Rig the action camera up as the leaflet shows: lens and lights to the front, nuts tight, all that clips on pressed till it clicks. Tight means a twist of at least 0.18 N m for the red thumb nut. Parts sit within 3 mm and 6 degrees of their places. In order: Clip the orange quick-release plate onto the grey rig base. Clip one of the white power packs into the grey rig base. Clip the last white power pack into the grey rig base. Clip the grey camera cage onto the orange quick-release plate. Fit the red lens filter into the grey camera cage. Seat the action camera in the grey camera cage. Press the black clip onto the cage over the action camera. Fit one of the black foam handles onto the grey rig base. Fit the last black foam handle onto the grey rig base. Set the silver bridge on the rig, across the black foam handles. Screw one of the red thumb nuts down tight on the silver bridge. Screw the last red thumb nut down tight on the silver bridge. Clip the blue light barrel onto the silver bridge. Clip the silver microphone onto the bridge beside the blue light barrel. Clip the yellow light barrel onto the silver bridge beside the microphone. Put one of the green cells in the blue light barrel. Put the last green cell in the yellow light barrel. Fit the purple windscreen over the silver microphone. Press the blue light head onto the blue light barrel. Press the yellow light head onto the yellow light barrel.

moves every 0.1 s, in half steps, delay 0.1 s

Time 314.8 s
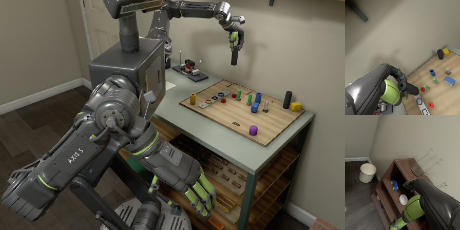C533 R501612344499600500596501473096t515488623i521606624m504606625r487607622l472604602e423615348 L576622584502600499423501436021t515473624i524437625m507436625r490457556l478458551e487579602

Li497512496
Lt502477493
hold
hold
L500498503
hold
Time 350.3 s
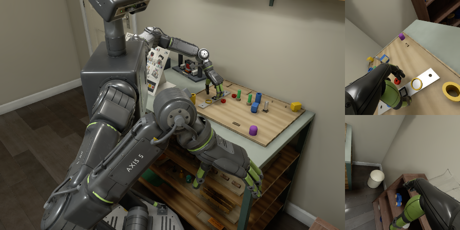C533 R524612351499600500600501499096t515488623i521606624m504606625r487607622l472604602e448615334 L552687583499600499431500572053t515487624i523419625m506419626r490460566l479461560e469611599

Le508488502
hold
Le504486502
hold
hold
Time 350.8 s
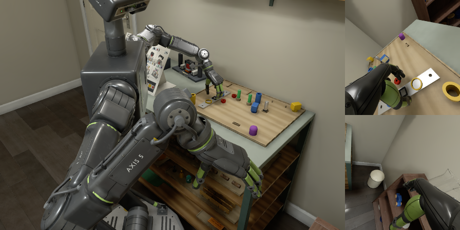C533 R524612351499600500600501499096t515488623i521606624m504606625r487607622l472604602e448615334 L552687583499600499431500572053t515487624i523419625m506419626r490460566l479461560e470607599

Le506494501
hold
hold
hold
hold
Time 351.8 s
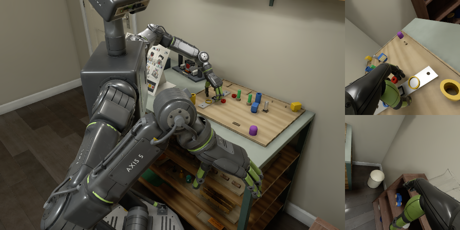C533 R524612351499600500600501499096t515488623i521606624m504606625r487607622l472604602e448614334 L551692583499600499431500572053t515487624i523419625m506419626r490460566l479461560e472607599

L499518498t500494500i500506500m500506500
L499512498t500488500i500512500m500512500
Lt500496500i500505500m500505500
Lt501494499i500502499m500503499r500500499l500500499
Lt501490498i500503499m500503499r500500497l500500497
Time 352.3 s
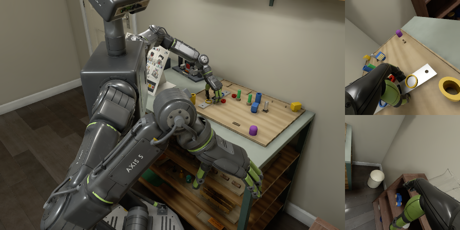C533 R524612351499600500600501499096t515488623i521606624m504606625r487607622l472604602e448614334 L551695583500600499431500572039t515481624i523427626m506426625r490460566l479461560e473609599

Lt501483497i499507499m500506498l501500497
L498496501t501485497m500507498r500500497
L498472504t501485497i499509499m500509498r500500497l501499497
L497440511500496500500t501485497i500510498
L492414536500476500500r500500497
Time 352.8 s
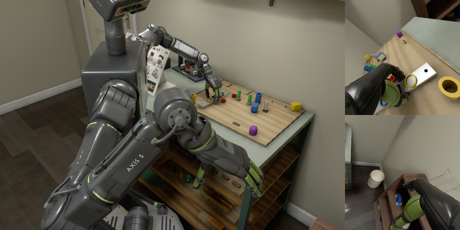C533 R524612351499600500600501499096t515488623i521606624m504606625r487607622l472604602e448615334 L551692584499600499431500572035t515477624i523427625m506427625r490460561l479460555e472608599

L483398564500456500500r500500497l500500498
L475394581500446500500
L474396587500444500500t502484496i498509498m500505498r500499497l500500498e428482505
L477402587500446500500t503483496i498510498m500507498l500499498e439490500
L478408582500448500500i498513498e454494498
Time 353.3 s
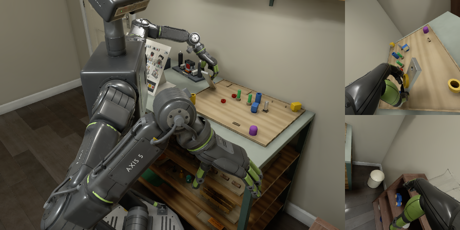C533 R524612351499600500600501499096t515488623i521606624m504606625r487607622l472604602e448615334 L546666603499600499407500537029t513475624i524426625m506434623r490459557l479460552e455601601

L483424564500458500500e468496498
L490448544500472500500i498515497m500501500r499499499l500499499
L495474522500486500500
L499490506t503487497i498513497r499498499
Lt503488498i499512498m500499501
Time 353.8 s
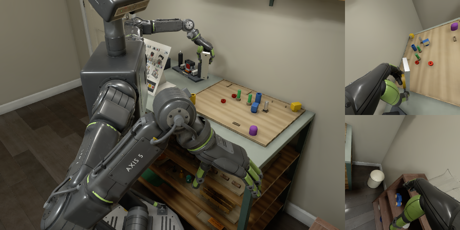C533 R524612351499600500600501499096t515488623i521606624m504606625r487607622l472604602e448615334 L542651616500600498400500509028t514475624i524426626m506437623r490458556l478458551e447600600

Lt504489498i499511498
Lt503489498
Lt503491498i498510498m500498500
Lt502493499i498509499m500498501
L502498499t502495499i499508499m500497501
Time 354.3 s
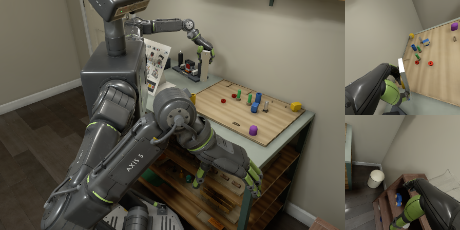C533 R524612351499600500600501499096t515488623i521606624m504606625r487607622l472604602e448615334 L542651616500600499400500510030t515475624i524426626m506435623r490457556l478458551e447600600

Lt501494499l500500501
Lt501494499r500500501
hold
Lt501494499
L499500498t499503500i500499500m500498501r500502506l501502505 B499504500
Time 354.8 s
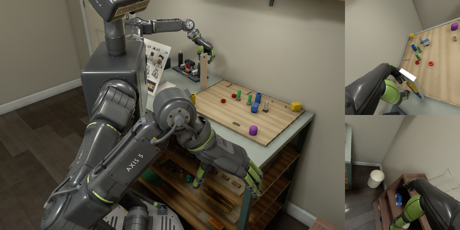C533 R524612351499600500600501499096t515488623i521606624m504606625r487607622l472604602e448615334 L543651616500600499400500510023t517471624i523433625m506433624r490457557l478458551e447600600

Li500498501 B497514499
L499500503 B501498500
Lr500500502l500500502
Lr500500502l500500502
Lr500500502
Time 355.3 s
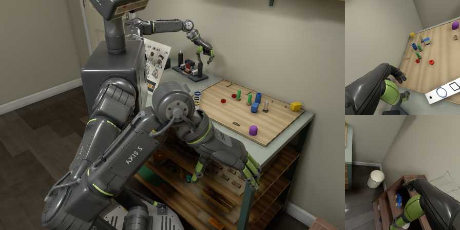C533 R524612352499600499600501500096t515488623i521606624m504606625r487607622l472604602e448615334 L542652617500600498400500510029t516475624i523431626m506431625r490459563l478460557e447600600

Lr500500502l500500502
Lr500500502l501500501
hold
Lr500501501l501501501
hold
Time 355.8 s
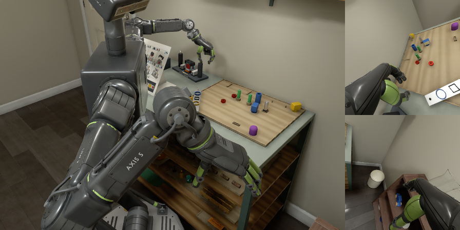C533 R524612352499600500600501499096t515488623i521606624m504606625r487607622l472604602e448615334 L543652617500600498400500510029t516475624i523431626m506431625r490459566l479460559e447600600

hold
hold
hold
hold
hold
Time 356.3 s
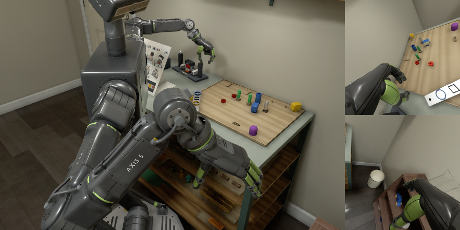C533 R524612351499600500600501499096t515488623i521606624m504606625r487607622l472604602e448615334 L543651616500600499400500510029t516475624i523431626m506431625r490460566l479461560e447600600

hold
L495490489t499509501i500492500m500491500
L489488474t499512501i500488500m500487500
L478526450500502500500t500511500
L471570431502504499500m500495500
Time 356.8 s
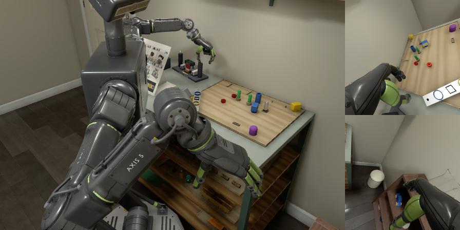C533 R524612351499600500600501499096t515488623i521606624m504606625r487607622l472604602e448615334 L541651613500600499400500510047t515484625i523422626m506421625r490460566l479461560e446600600

L467594420502506499500
L467598417500506500500
L468596418500504500500
L471590426500504500500
L480574449e517506504
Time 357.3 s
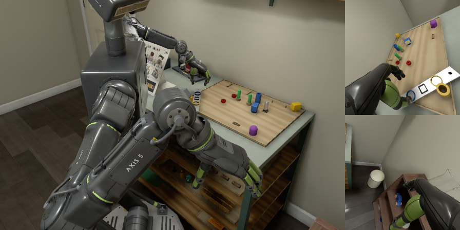C533 R524612351499600500600501499096t515488623i521606624m504606625r487607622l472604602e448615334 L532676591500600500401500514054t515488624i523419626m506419625r490460566l479461560e440598599

L490554473e517510504
L496528490
hold
hold
hold
hold
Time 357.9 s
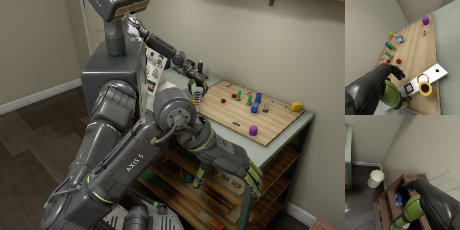C533 R524612351499600500600501499096t515488623i521606624m504606625r487607622l472604602e448615334 L530686586500600500401500515054t515488624i523419626m506419625r490460566l479461560e443599600

hold
L502500503
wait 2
L500498500
hold
L500500500
L499512498500502500500
L498522497
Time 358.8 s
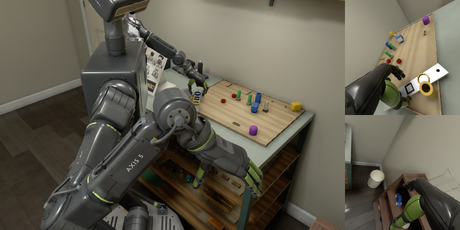C533 R524612351499600500600501499096t515488623i521606624m504606625r487607622l472604602e448615334 L530686586500600500401500515054t515488624i523419626m506419625r490460566l479461560e443599600

L498526497
L501526497
L502524499
L500522500t500493500i500506500m500506500
L500512500t500491500i500509500m500509500
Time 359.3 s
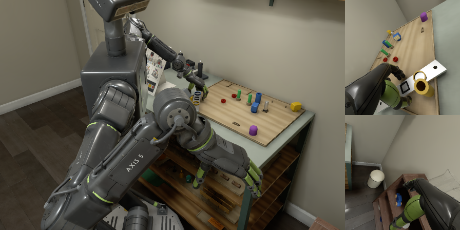C533 R524612351499600500600501499096t515488623i521606624m504606625r487607622l472604602e448615334 L530693585500600499401500516054t515488624i523419626m506419625r490460566l479461560e447600600

Lt500494499i500502499m500503499l500500499
Lt500497500i500505500m500504500l500499500
Lt500502500i500505500m500505500
Li500505500m500504500
Lt500499500i500502499m500501499
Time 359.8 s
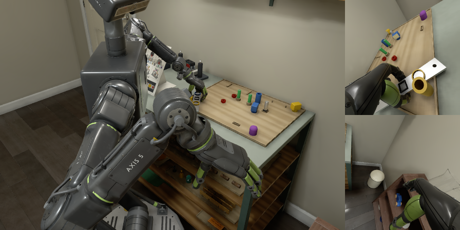C533 R524612351499600500600501499096t515488623i521606624m504606625r487607622l472604602e448615334 L530695585500600500401500516039t515481624i523427626m506427625r490460566l479461560e448600600

Lt500490499i500503499m500502499r500500499l500500499
Lt501483497i499507498m500506498r500500497l500500497
Lt501481496i499509498m500508498l501500497
Li499510498r500500497
L504492500i499511498m499509498r500500497l501499498
L511482498l500500498
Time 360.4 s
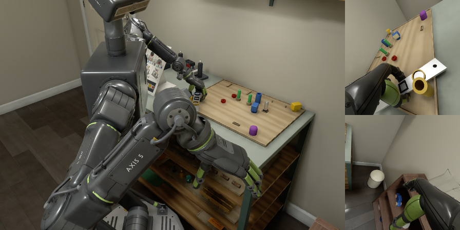C533 R524612351499600500600501499096t515488623i521606624m504606625r487607622l472604602e448615334 L530695585500600500401500516035t515479624i523429625m507429625r490460563l479460557e448600600

L518464496t501482496r500500497l500500498
L521450496r500499497l500500498
L513444499
L506444506501498502500m500508497r500499497l500499498
L499440536501488502500
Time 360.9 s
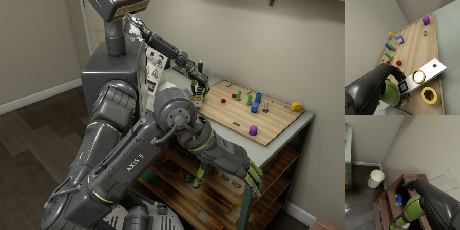C533 R524612351499600500600501499096t515488623i521606624m504606625r487607622l472604602e448615334 L534684585500600500401500516035t515480624i523430625m506430625r490459559l478460553e444599600

L495436569500478500500e458500493
L493438591499472498500r500499499l500499498e464500492
L493444599500470500500e472496494
L492452597500470500500
L495454590500470500500r500498499
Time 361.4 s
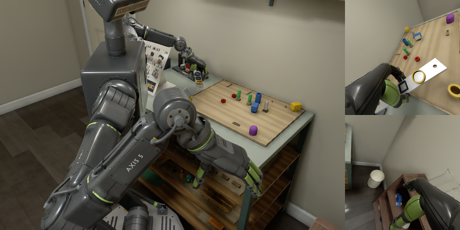C533 R524612351499600500600501499096t515488623i521606624m504606625r487607622l472604602e448615334 L532670604500600500400500496035t515480624i523430625m506430625r490458556l478458551e437598598

L495464571501476502500
L496474547502484499500
L499486522
L500492507
hold
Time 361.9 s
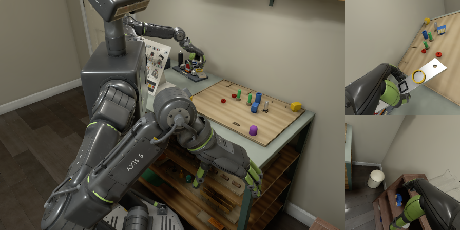C533 R524612351499600500600501499096t515488623i521606624m504606625r487607622l472604602e448615334 L531662620500600500403500477035t515480624i523430625m506430625r490457556l478458550e436597598

hold
hold
hold
L501498497
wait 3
B499504500
B497515499
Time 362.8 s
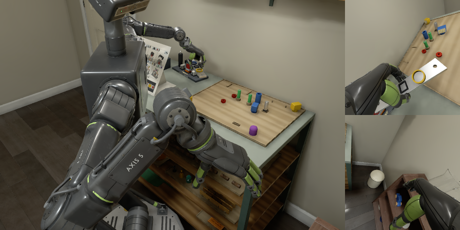C533 R524612351499600500600501499096t515488623i521606624m504606625r487607622l472604602e448615334 L531662620500600500403500478035t515480624i523430625m506430625r490457556l478458550e436597598

B494529499
L499504510498500501500 B492540498
B490546498
B490544498
B492537499
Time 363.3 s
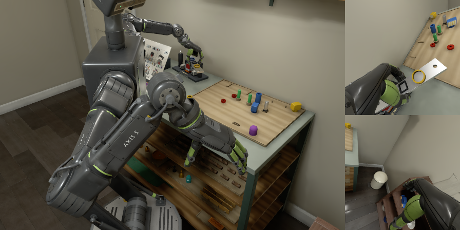C533 R520612370499600500600501499096t515488623i521606624m504606625r487607622l472604602e444614350 L528662639500600500402500478035t515480624i523430625m506430625r490457556l478458550e434597614

B495524499
B498509500
hold
hold
hold
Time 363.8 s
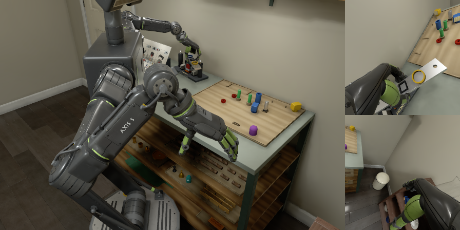C533 R518613377499600500600501499096t515488623i521606624m504606625r487607622l472604602e441615361 L527661646500600500402500478035t515480624i523430625m506430625r490457556l478458550e431597625

hold
hold
hold
hold
hold
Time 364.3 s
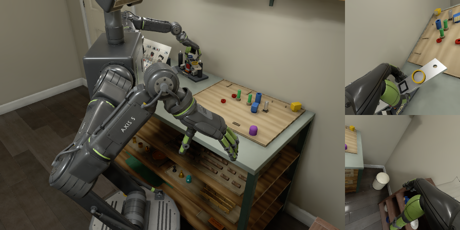C533 R518612378499600500600501499096t515488623i521606624m504606625r487607622l472604602e442615361 L527662647500600500402500478035t515480624i523430625m506430625r490457556l478458550e432597625

L504490521502492499500
L507484552501482497500
L501484584499472498500t503482496
L494486608498466501500
L491484617498464501500
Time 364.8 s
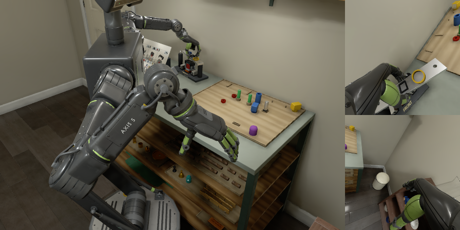C533 R518612378499600500600501499096t515488623i521606624m504606625r487607622l472604602e441615361 L527660660501600500407500463035t516480624i523430625m506430625r490457556l478458550e434598626

L492486607500466500500
L492502574502474499500
L496516538502486499500
L497512514
Lt500482496i499510498
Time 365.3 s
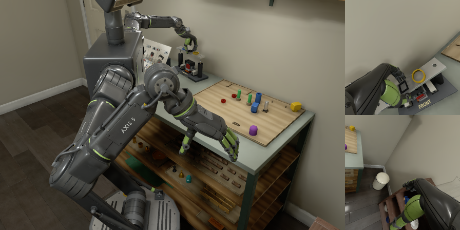C533 R518612378499600500600501499096t515488623i521606624m504606625r487607622l472604602e441615361 L525661681501600499418500443035t516480624i523430625m506430625r490457556l478458550e443599627

hold
L501496497501498502500
hold
hold
L501502502500502500500
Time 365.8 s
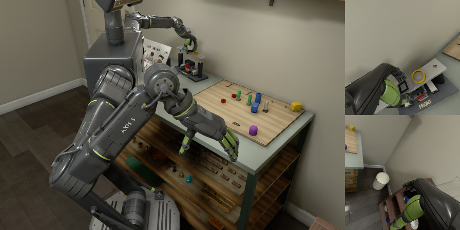C533 R518612378499600500600501499096t515488623i521606624m504606625r487607622l472604602e441615361 L525661681500600499418500443035t515480624i523430626m506430625r490457556l478458550e443599627

L500508504498504501500
L499510503
L500510500
L500510500
L501508497
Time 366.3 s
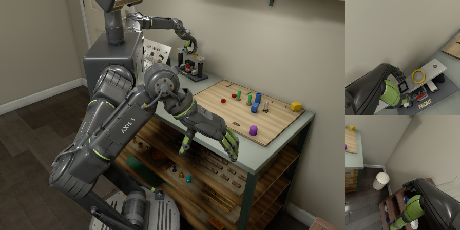C533 R518612378499600500600501499096t515488623i521606624m504606625r487607622l472604602e441615361 L525664682500600498417499444035t515480624i523430626m506430625r490457556l478458550e445600628

L501508497
L501508497
hold
hold
hold
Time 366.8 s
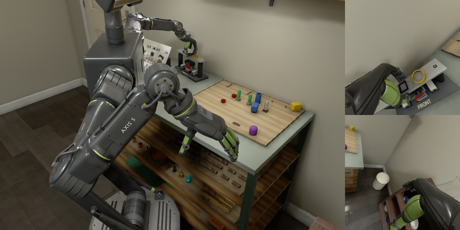C533 R518612378499600500600501499096t515488623i521606624m504606625r487607622l472604602e441615361 L526666682500600498417499444035t515480624i523430626m506430625r490457556l478458550e445600628

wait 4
L499498498
L500502500499498498500
L502508499
L501510497
hold
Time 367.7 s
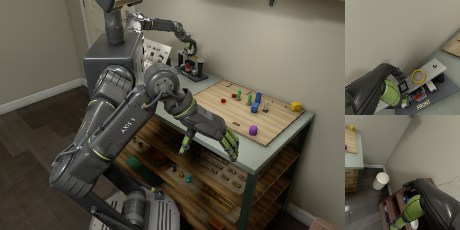C533 R518612378499600500600501499096t515488623i521606624m504606625r487607622l472604602e441615361 L526668682501600498418499443035t515480624i523430626m506430625r490457556l478458550e446600628

hold
hold
L500504500501500502500
L500512500
L502508499501502502500
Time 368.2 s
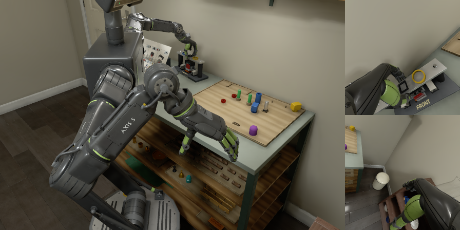C533 R518612378499600500600501499096t515488623i521606624m504606625r487607622l472604602e441615361 L526670682500600498418499443035t515480624i523430626m506430625r490457556l478458550e446600628

hold
L499500498500500500500
hold
L500502500t501486497i499507498m500506498
L500500500t500495499i500502499m500502499
L499498498t500501500i500499500m500499500
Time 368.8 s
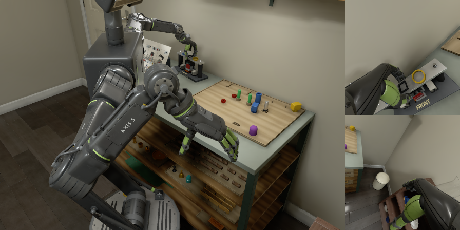C533 R518612378499600500600501499096t515488623i521606624m504606625r487607622l472604602e441615361 L526670682500600499417499444035t515480624i523430625m506430625r490457556l478458550e447600628

Lt500503500i500497500m500497500
L502494499t500505500i500495500m500495500
L502472499t500515500i500482500m500483500r500502504l500502504
L505448492t500497500i500499500m500499501r500503511l501503509
L520436468500496500500t500490500i500506500m500505500r500503509
L540438439500490500500t500493500i500504500m500504500r500501506
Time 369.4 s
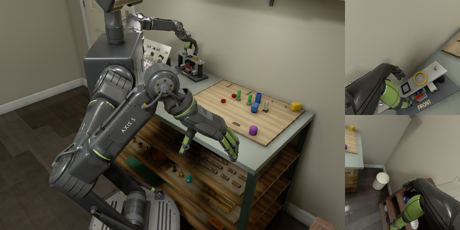C533 R518612378499600500600501499096t515488623i521606624m504606625r487607622l472604602e441615361 L526665682500600498417499444058t515490624i523417626m506418625r490459560l478460554e445600628

L557472417500484500500t500498500i500501500m500501500
L565512405501482502500t500492499i500504499m500504499r500500499l500500499
L573532398500482500500t500498500i500503500m500503500r499500500l500500501
L574534397500482500500t500494499i500504499m500503499l500499500
L571534399500482500500t500503500i500499500m500500501r500500501l500500501
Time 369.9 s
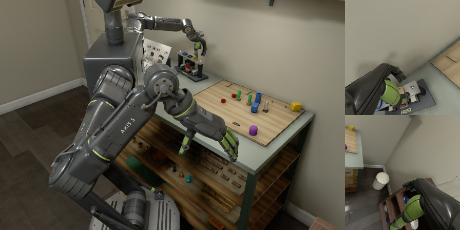C533 R518612377499600500600501499096t515488623i521606624m504606625r487607622l472604602e441615361 L543662657500600499427499432035t515477624i523427625m506427625r490460565l479461559e452601628

L570534397500482500500
L568534398500482500500
L570534397502482499500e591522483
L570534397502482499500
L569532400500482500500
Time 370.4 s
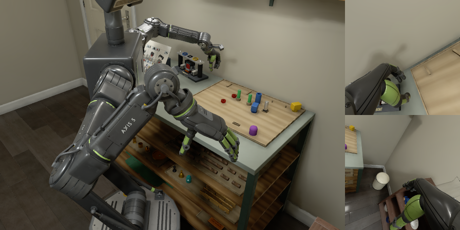C533 R518612378499600500600501499096t515488623i521606624m504606625r487607622l472604602e441615361 L562672629500600500439500421037t515479624i523426625m506427626r490460566l478461560e476608624

L567538396500482500500
L566534399500482500500
L566532402500482500500
L560532411500484500500e590524429
L539536438502490499500e562518444
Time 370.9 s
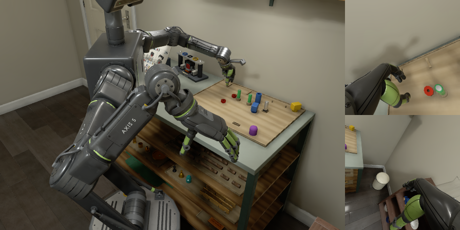C533 R518612377499600500600501499096t515488623i521606624m504606625r487607622l472604602e441615361 L579681604499600500453499412037t515479624i523426625m506427626r490460566l478461560e498615612

L519532469501494497500e529520467
L504522491
hold
hold
L498498501
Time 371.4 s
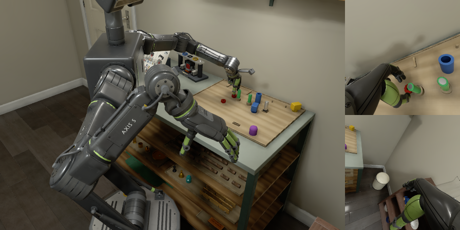C533 R518612377499600500600501499096t515488623i521606624m504606625r487607622l472604602e441615361 L585688595500600500458500409037t515479624i523426625m506427626r490460566l478461560e506619603

hold
hold
hold
L498500504
hold
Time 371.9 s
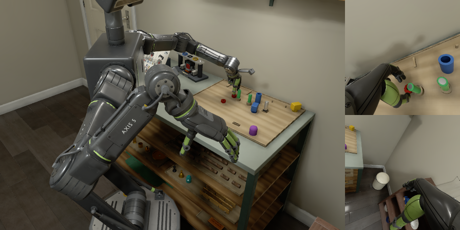C533 R518612377499600500600501499096t515488623i521606624m504606625r487607622l472604602e441615361 L585688595500600500457500410037t515479624i523426625m506427626r490460566l478461560e506619603

hold
hold
L496512500
L493524500498500501500
L494528499
L497526499t500495500i500505500m500507499
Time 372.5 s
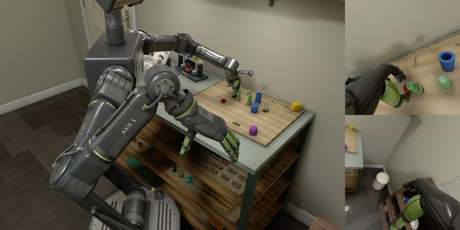C533 R518612377499600500600501499096t515488623i521606624m504606625r487607622l472604602e441615361 L584691595500600500458500409037t515479624i523426625m506427626r490460566l478461560e506620603

L497516499t500489500i500511500m500512499
Lt500489500i500511500m500511500
Lt500497500i500505500m500505500
Li500500499m500501500
Lt500492498i500503499m500504498r500500499l501500499
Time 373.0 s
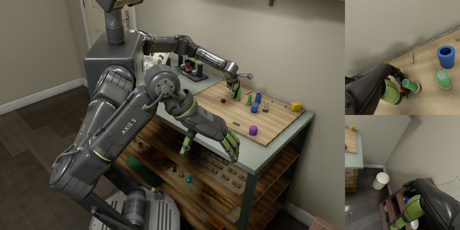C533 R518612377499600500600501499096t515488623i521606624m504606625r487607622l472604602e441615361 L584694595500600499457499410022t515473625i524436626m507436626r490460566l478461560e506622602

Lt501484496i499506499m499507497r500500497l501500497
Lt502480494i499509498m499509496
L498494501m499510496r500500497l501500497
L499472503t501481494i499510497m500511496r500500497l501500497
L497444507i498510497r500500497
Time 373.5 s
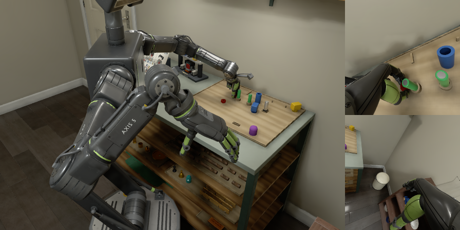C533 R518612377499600500600501499096t515488623i521606624m504606625r487607622l472604602e441615361 L584694595500600499457499410019t516471624i524437625m506436625r490460563l479461557e506622602

L487414520r500500497l500500498
L472402539499496498500r500500497l500500498e467452542
L454416566499492498500
L438440589500486500500r500499498l500499498
L429458601500484500500
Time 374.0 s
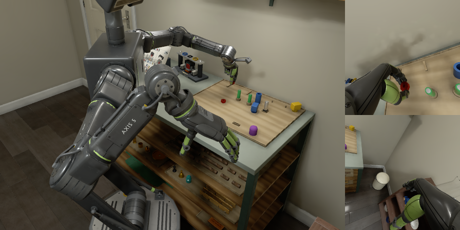C533 R518612377499600500600501499096t515488623i521606624m504606625r487607622l472604602e441615361 L579674603501600499460500408019t515471624i524437625m506437626r491460559l479461553e499613612

L430468603498486501500
L428470604499486503500r499499499l500499499
L428470604501486502500
L428470604500486500500
L427470602500486500500r500499499l500499499
